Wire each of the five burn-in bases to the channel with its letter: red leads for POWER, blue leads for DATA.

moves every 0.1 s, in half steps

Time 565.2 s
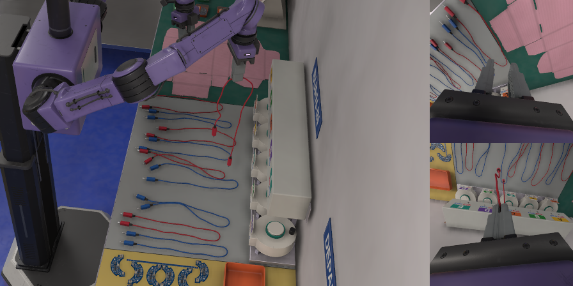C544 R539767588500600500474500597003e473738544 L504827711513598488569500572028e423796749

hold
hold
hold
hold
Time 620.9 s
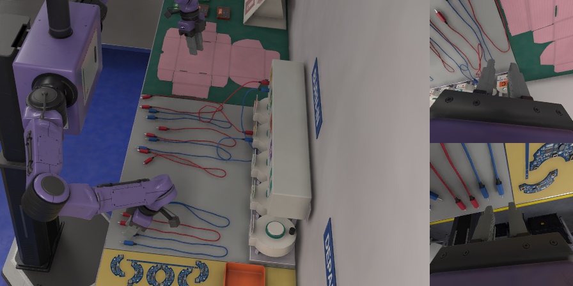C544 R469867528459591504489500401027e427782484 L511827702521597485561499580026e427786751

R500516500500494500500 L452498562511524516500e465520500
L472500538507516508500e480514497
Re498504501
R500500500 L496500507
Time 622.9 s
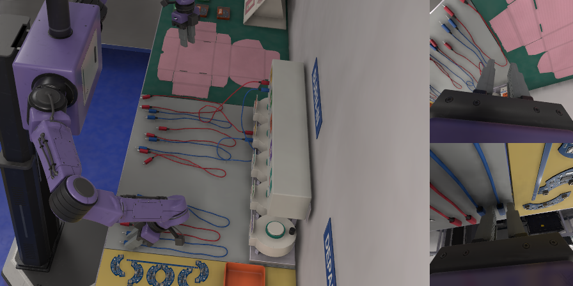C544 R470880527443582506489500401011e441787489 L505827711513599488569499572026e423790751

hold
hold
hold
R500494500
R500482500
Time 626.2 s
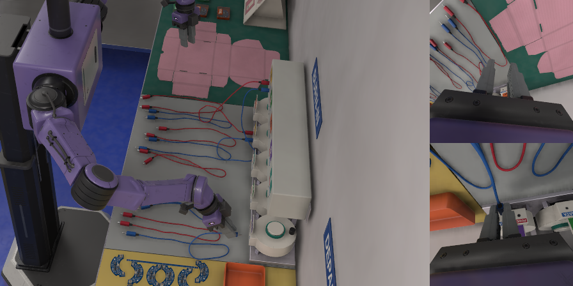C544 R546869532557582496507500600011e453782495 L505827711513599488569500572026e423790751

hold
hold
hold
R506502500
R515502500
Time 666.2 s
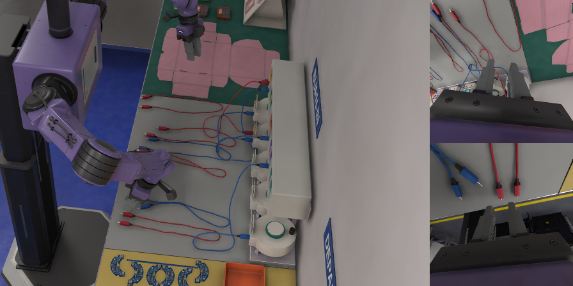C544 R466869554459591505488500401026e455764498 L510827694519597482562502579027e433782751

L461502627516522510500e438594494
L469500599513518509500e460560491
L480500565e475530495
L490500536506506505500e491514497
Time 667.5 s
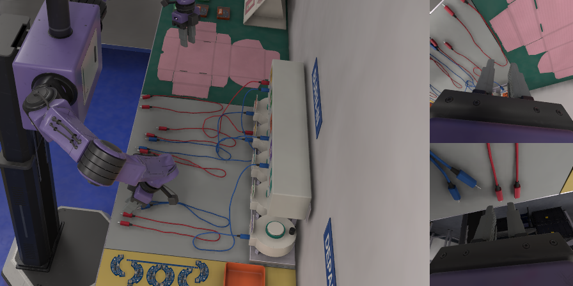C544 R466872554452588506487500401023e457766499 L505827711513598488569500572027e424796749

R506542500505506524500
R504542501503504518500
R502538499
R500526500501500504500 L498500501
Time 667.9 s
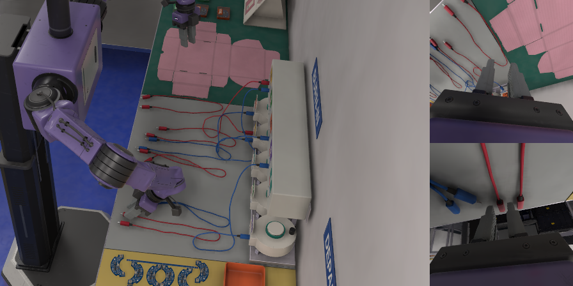C544 R467879554444582509485500401023e463771503 L505827711512598488569500572027e424796749

R498516501
R500506500
R500502500500500500477
hold
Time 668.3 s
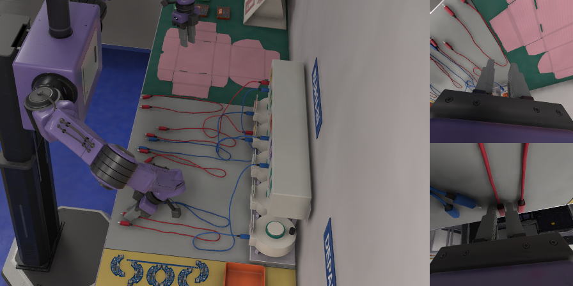C544 R467880554443582509485500401011e464773504 L505827711512598488569500572027e424796749

hold
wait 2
R500492500
R500482500
R500458500500502500500
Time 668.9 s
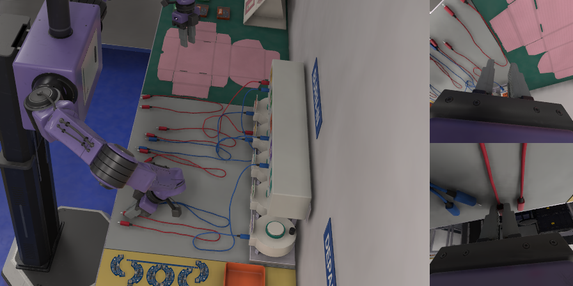C544 R467878554443582509485500401011e464772503 L505827711512598488569500572027e424796749

R502436501500506500500e474466483
R516422504500518500500e463462475
R529422508500532500500
R553440509501556502500
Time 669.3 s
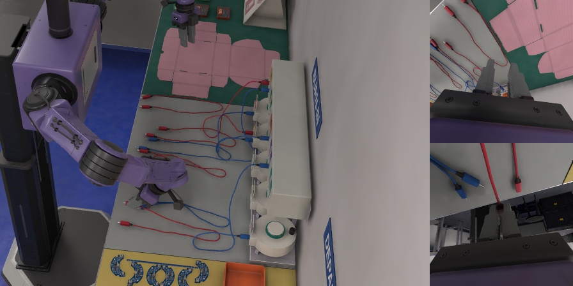C544 R470866555445582515473500404011e458766500 L505827711512598488569500572027e424796749

R572458510501578502500
R591474510501596502500
R601480510500604500500
R607480508500608500500
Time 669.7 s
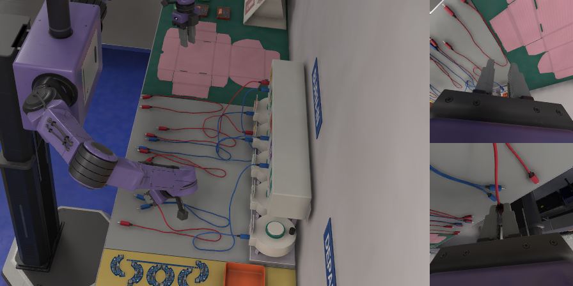C544 R485861556460582542427500432011e453765496 L505827711512598488569500572027e424796749

R608480505499610498500e462504476
R609480503499610498500
R611480500499610498500
R611480496502610499500
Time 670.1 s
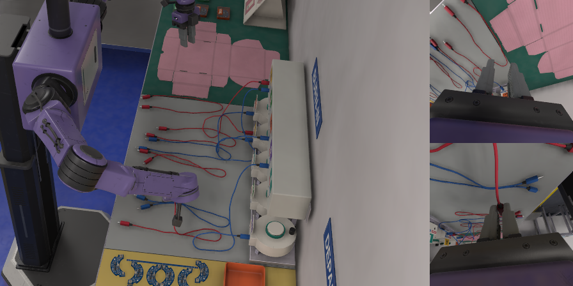C544 R503858557493582557401500489011e447764493 L505827711512598488569500572027e424796749

R612480490502610499500
R611480486499610498500
R609480480499610498500
R608480476498610499500
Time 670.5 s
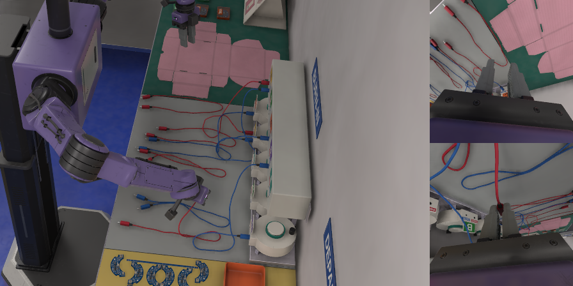C544 R522855554529582550414499551011e448758495 L505827711512598488569500572027e424796749

R604482471500610500500
R602480465498610499500
R594482459498608499500
R582484459497604497500
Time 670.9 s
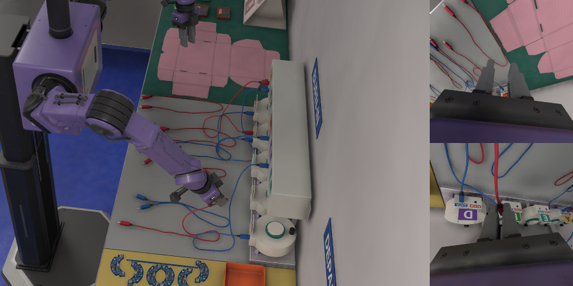C544 R537852549550582527454499589011e461741516 L505827711512598488569500572027e424796749

R564492462498594499500
R553510468498576499500
R544532472498554499500
R531560478498530501500
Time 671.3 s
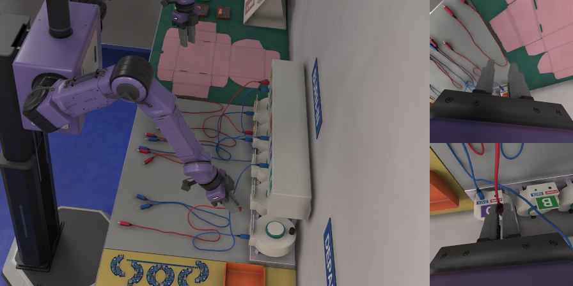C544 R548854543558582498503499600011e471736542 L505827711512598488569500572027e424796749

R520576484498514501500
R509580487
R502570491
R498548494
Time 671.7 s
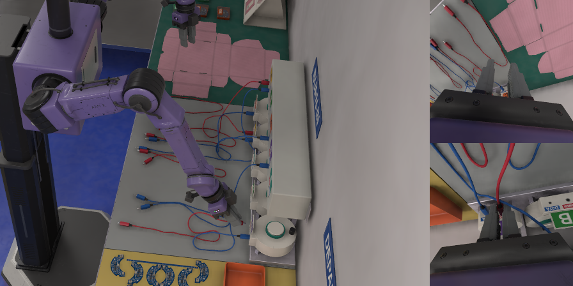C544 R550866541557582496507500600011e478747544 L505827711512598488569500572027e424796749

R497528497
R497512497
hold
R499502498
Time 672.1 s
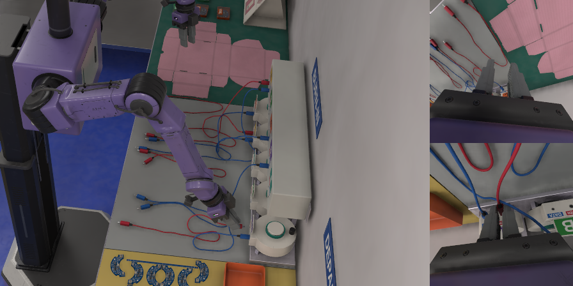C544 R549869540557582496507500600011e479749543 L505827711512598488569500572027e424796749

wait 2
R502500501
R504500501
R511500501
R516500499
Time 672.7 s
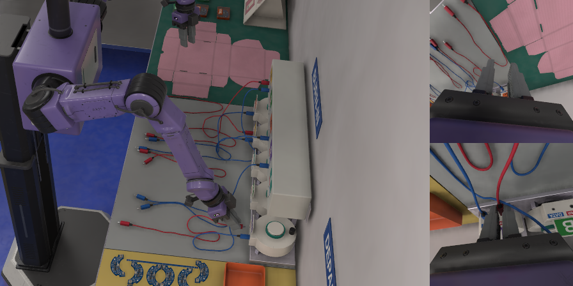C544 R550869540557582496507500600011e479750544 L505827711512598488569500572027e424796749

R520500498
R518500499
R520498498
R520498498499500498500
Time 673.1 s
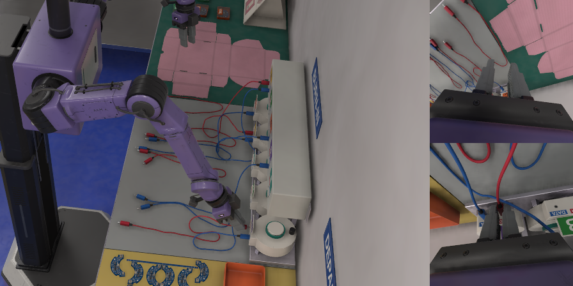C544 R553869540557582496507500600011e480751544 L505827711512598488569500572027e424796749

R525498499
R531500499501500498500
R535500498500500494500
R537502497501500489500
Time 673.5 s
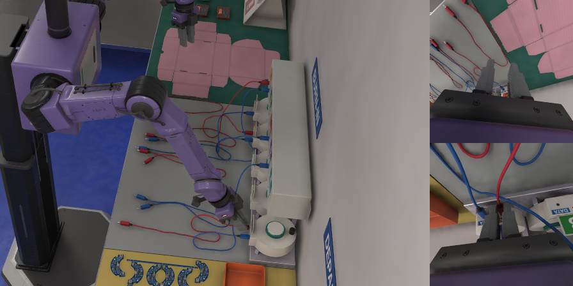C544 R555869540556583496507500600011e480753544 L504827711513598488569500572027e424796749

hold
R530500497500500492500
hold
hold
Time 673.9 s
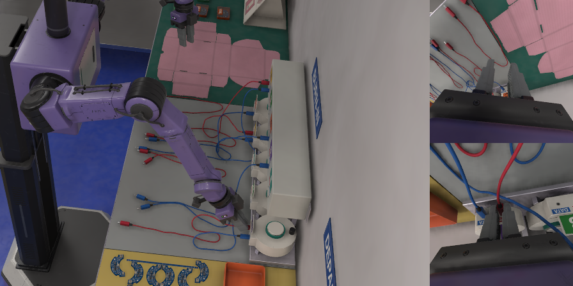C544 R556869540557582496506500600011e481754544 L504827711513598488569500572027e424796749

hold
R516500497501502496500
R504500499499502498500
R502500499
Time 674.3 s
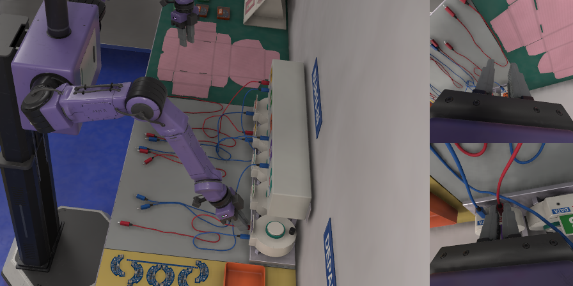C544 R556869540557582496507500600011e481753544 L504827711513598488569500572027e424796749

R502500499500500500515
hold
R502500501
R499500498 L501500498
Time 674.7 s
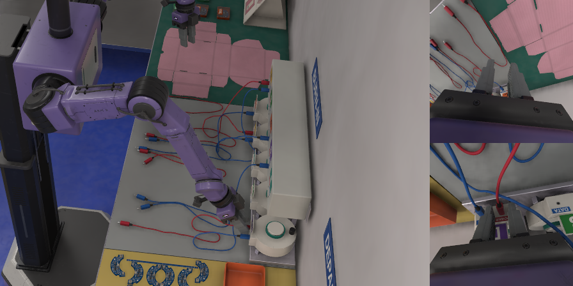C544 R556869540557582496507500600026e481753544 L505827711512598488569500572027e424796749

hold
hold
R498500501
R499500502 L499500502
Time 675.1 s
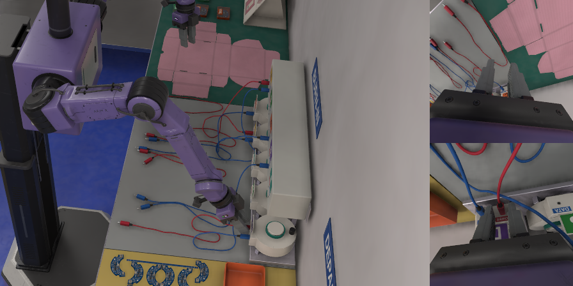C544 R556869540557582496507500600026e480752544 L505827711512598488569500572027e424796749

hold
hold
R500492500
R498480499
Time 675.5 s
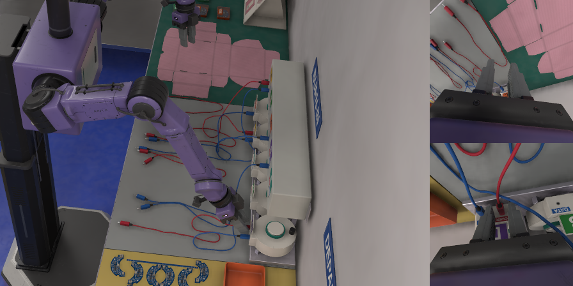C544 R556869540557582496507500600026e480752544 L505827711512598488569500572027e424796749

R485454500
R469436501
R447434503500494500500
R429450507500484500500
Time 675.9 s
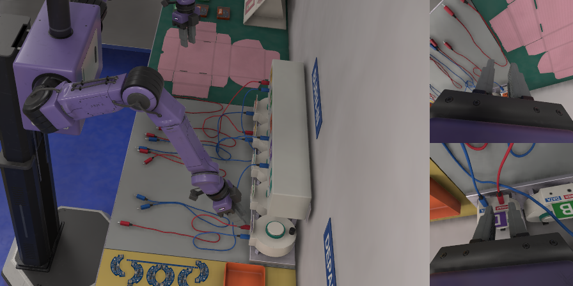C544 R552860540557582496506500600026e476743544 L505828711512598488569500572027e424796749

R420474511501462502500
R419492514499440504500
R411506516500416506500
R403510517500400506500
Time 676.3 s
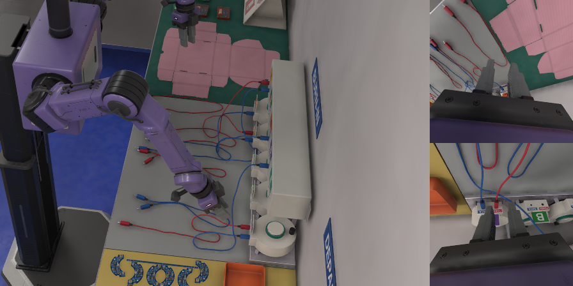C544 R538857542554583512478500597026e467739526 L505828711512598488569500572027e424796749

R393512517498390507500 L499498498
R388510517497388505500
R386512515495386504500e393596373
R384512512495386504500
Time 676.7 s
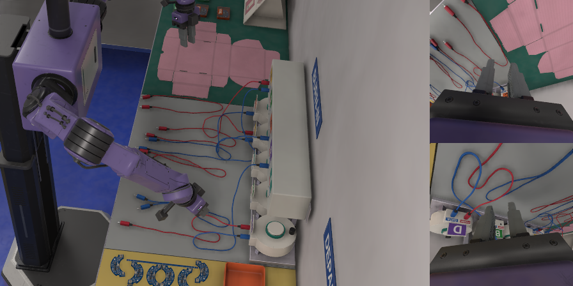C544 R520859545534585540424500565026e448752498 L505827711512598488569500572027e424796749

R384514510495384504500
R383514508495386504500
R382514504494386502500
R382514502492386500500
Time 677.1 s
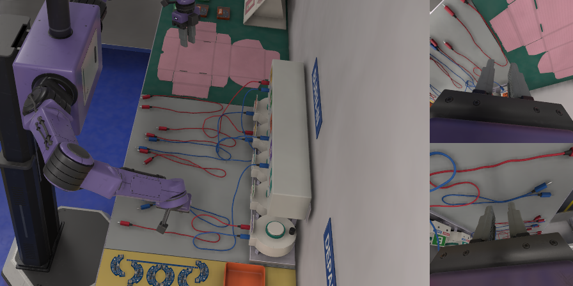C544 R500861547503587549400500505026e440762490 L505827711512598488569500572027e424796749

R381512500492384500500
R383512499493384498500
R386512496493384498500
R391512493495386497500e515496508
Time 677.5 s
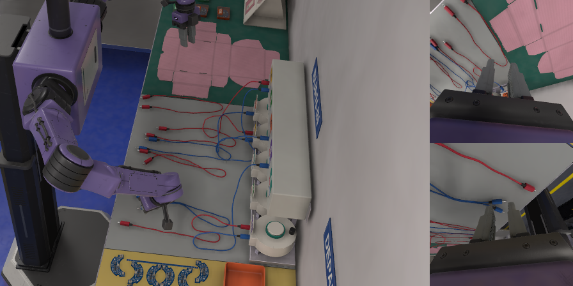C544 R481863547475589537418501442026e440762490 L505827711512598488569500572027e424796749

R403512491495390497500e519494509
R420512491495396497500e524494512 L500500500
R443516492497414497500
R467524493499432496500
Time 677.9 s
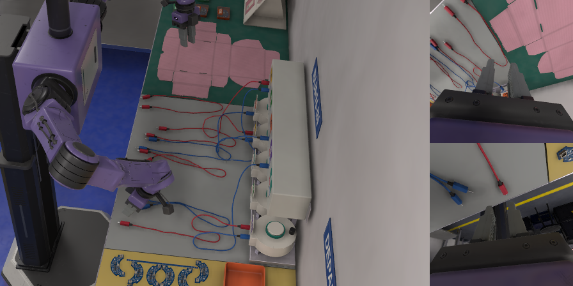C544 R466865546461591514467500406026e444761492 L505827711512598488569500572027e424796749

R484526496499458498500
R496524499499478498500
R500516500
R500508500500498500500
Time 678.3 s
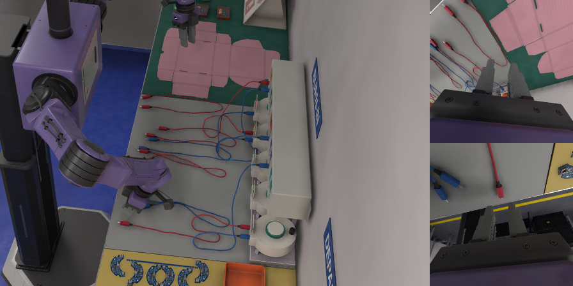C544 R465869546460591506485500401026e448762494 L505827711512598488569500572027e424796749

hold
hold
hold
R499502498501500502500
R499506498502502506497
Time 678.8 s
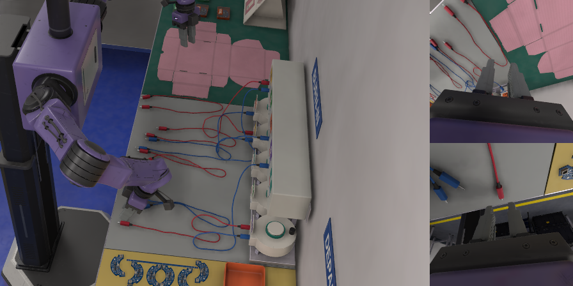C544 R465869545459591506485500401025e448762494 L505827711512598488569500572027e424796749

R501514498502502514500
R503522497502502520500
R504534499503500524500
R504542499503502524500
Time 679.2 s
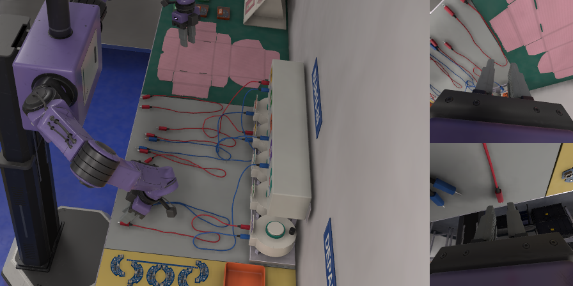C544 R465873545449586508485500401023e454764497 L505827711512598488569500572027e424796749

R502544499503502518500
R502538499
R500526500501500504500
R500516500
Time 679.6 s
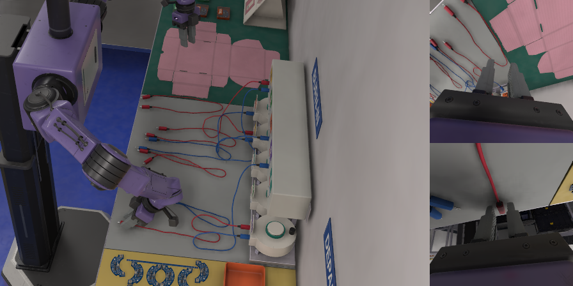C544 R465880545443582509484500401023e460770500 L505827711512598488569500572027e424796749

hold
R502502499500500500477
hold
hold
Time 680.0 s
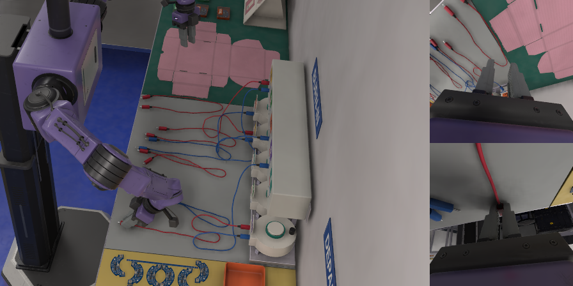C544 R465880545443582509484500401011e460770501 L505827711512598488569500572027e424796749

hold
Re494506493
R498500501e485520486
Re471534473
Re461546466
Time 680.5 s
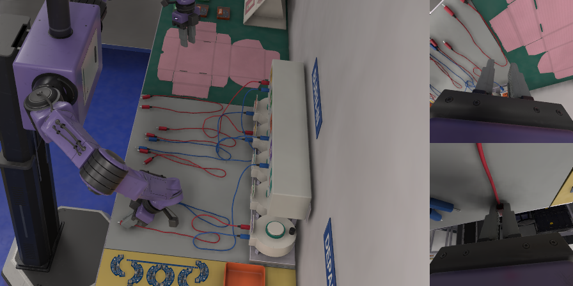C544 R465880545443582509484500401011e458773499 L505827711512598488569500572027e424796749

R500500500e461548468
Re460546472
R500496500e470534482
R500488500
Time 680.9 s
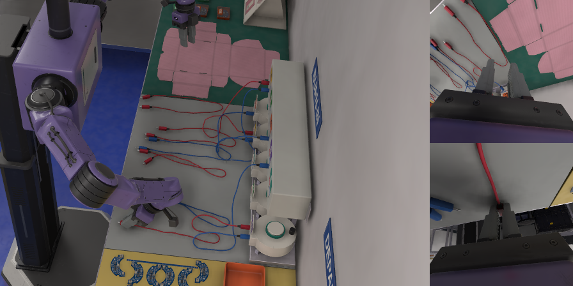C544 R465880545443582509484500401011e453780495 L505827711512598488569500572027e424796749

R500464500
R502436499
R506404505500506500500
R514380511500516500500
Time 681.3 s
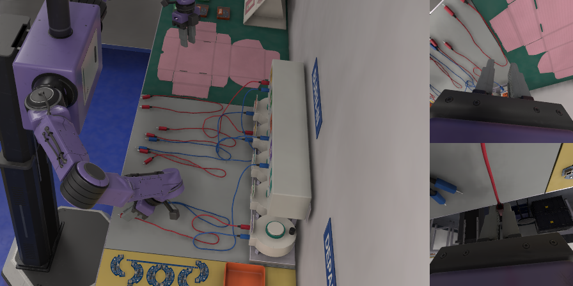C544 R466869545444582510482500402011e448777492 L505827711512598488569500572027e424796749

R533376526501538502500e459462483
R554386540501560502500e467470487
R577412554501584502500
R596434563501600502500
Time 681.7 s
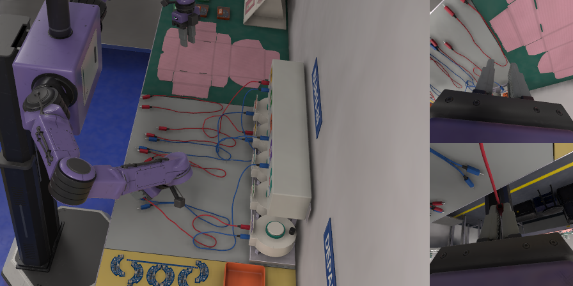C544 R475851552451582529449499414011e442772489 L505827711512598488569500572027e424796749

R608454568502610501500
R612462569502612499500
R614466568502614499500
R616466566501614498500e498490501
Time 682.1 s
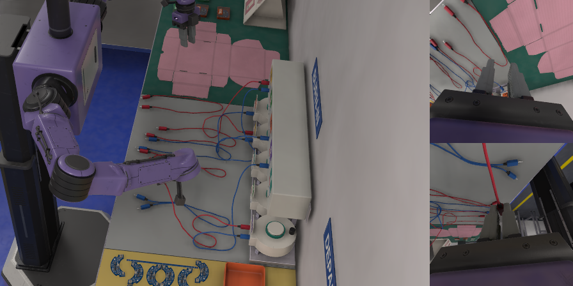C544 R494844563478582553408499462011e442769489 L505827711512598488569500572027e424796749

R616466561501616498500e506482507
R618466559501616498500e514472511
R617466557501616498500e533450526
R617466555501616498500e552420549
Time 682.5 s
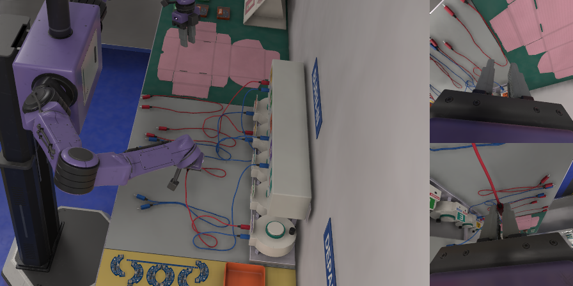C544 R513839573515582555404500528011e444765491 L505827711512598488569500572027e424796749

R611468550501608498500e567392576
R601470543501598498500e571370606
R594472535501590498500e568362636
R593476526499588498500e563376656
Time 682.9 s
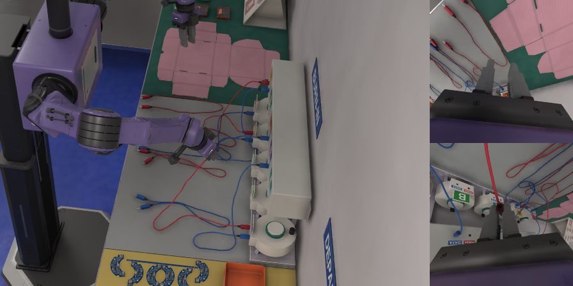C544 R530834580543582538434500576011e456746506 L505827711512598488569500572027e424796749

R599480518500590500500e559410656
R605484508500592500500e556448644
R612488498499594498500e556480631
R606494491499584498500
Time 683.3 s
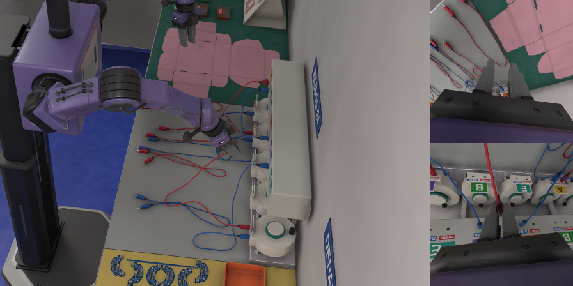C544 R548832581556582510482500598011e465734531 L505827711512598488569500572027e424796749

R593496489499566498500
R567498493499542498500
R542498494499522498500
R520500496
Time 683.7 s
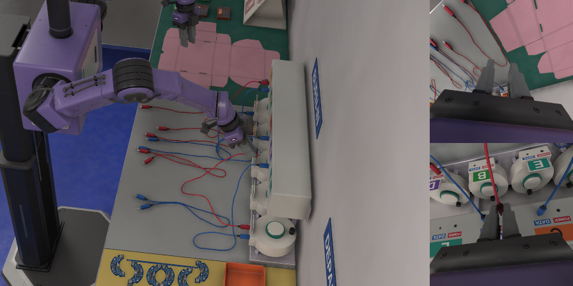C544 R559831580557582496506500600011e472737542 L505827711512598488569500572027e424796749

hold
hold
R500500500
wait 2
R508500500
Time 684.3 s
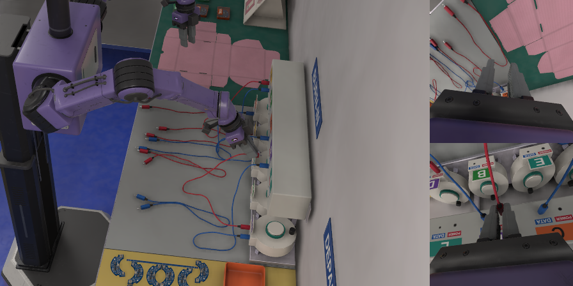C544 R559831580557582496507500600011e472737543 L505827711512598488569500572027e424796749

R516500499
R525500499
R527500498
R523500499
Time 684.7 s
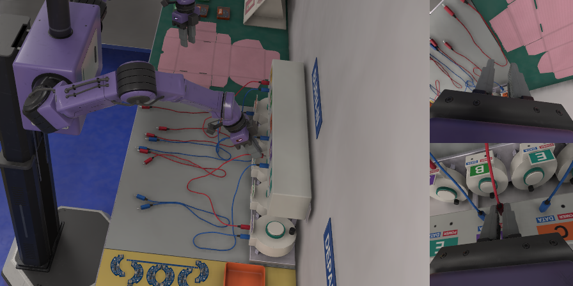C544 R563832580557582496507500600011e473739543 L505827711512598488569500572027e424796749

R518500499
R518498499499500498500
R520500498
R526500496
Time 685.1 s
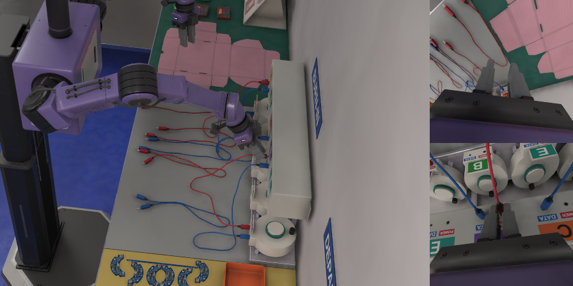C544 R566832580557582496507500600011e475741544 L504827711513598488569500572027e424796749

R532500497
R536500495500500494500e511518501
R538502495500500487500
R536502495
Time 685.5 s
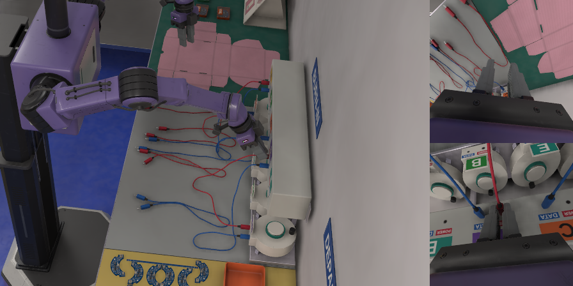C544 R567832580558582496507500600011e476744543 L504827711513598488569500572027e424796749

R530500495500500494500
hold
hold
hold
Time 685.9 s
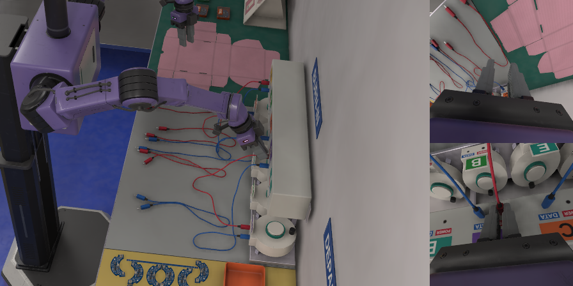C544 R567832580557582496507500600011e476744543 L504827711513598488569500572027e424796749

hold
R516500497499500496500
R506500498499500498500
R502500499
R502500501499500498510
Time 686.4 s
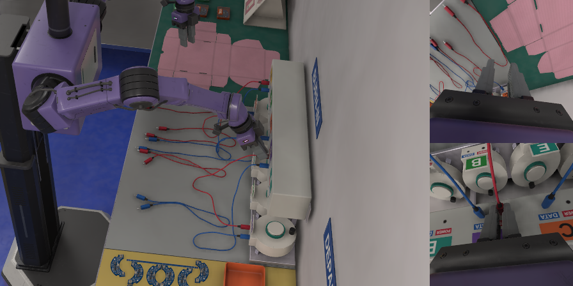C544 R567832580557582496507500600011e476743543 L505827711513598488569500572027e424796749

R504500501499500498509
hold
R500500500500500500500
R498498499
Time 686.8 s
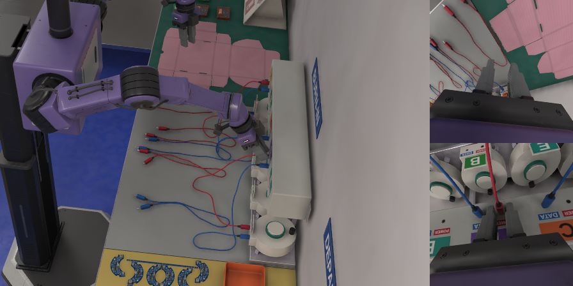C544 R568832580558582496507500600020e476743544 L505827711512598488569500572027e424796749

R491496498
R481494499
R459490502500498500500
R439488504500492500500e470460482
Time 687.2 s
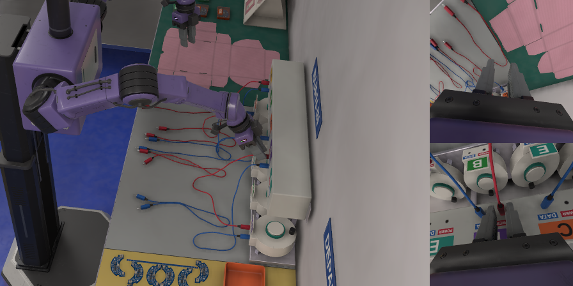C544 R565831580557582496506500600020e474740543 L505827711512598488569500572027e424796749

R424496504501476502500e465464460
R418508504499458504500e466480435
R411526502500434506500e466500408
R402540500498416507500e465524383
